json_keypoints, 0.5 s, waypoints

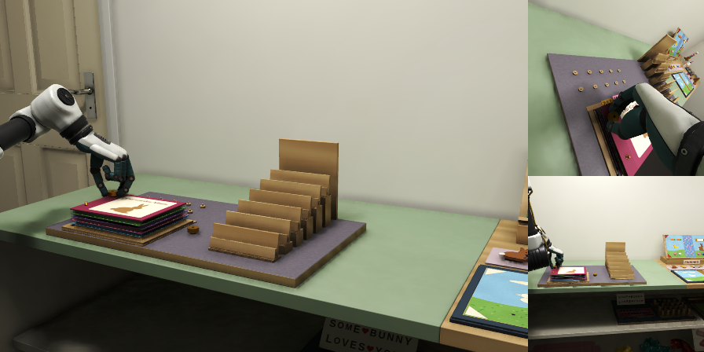R 372 -380 78, 0 1 -100, 39 -92 0, 16, tips 15 30 125, 24 62 125, 6 62 125, -10 40 65, -21 39 59. Base. Camera -793 -989 400, 95 21 -23, 21 -98 -1
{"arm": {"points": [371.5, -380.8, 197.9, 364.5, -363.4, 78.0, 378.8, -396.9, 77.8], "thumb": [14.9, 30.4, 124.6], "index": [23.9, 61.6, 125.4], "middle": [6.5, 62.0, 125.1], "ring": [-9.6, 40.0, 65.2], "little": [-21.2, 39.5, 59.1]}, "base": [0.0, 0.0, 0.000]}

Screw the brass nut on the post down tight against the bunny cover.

{"arm": {"points": [371.8, -380.7, 197.3, 368.8, -370.7, 77.4, 374.6, -389.9, 77.3], "thumb": [17.5, 58.0, 113.8], "index": [21.7, 49.2, 121.2], "middle": [5.7, 49.2, 120.0], "ring": [-9.5, 39.9, 59.8], "little": [-20.3, 40.5, 55.1]}, "base": [-0.1, -0.1, 0.000]}
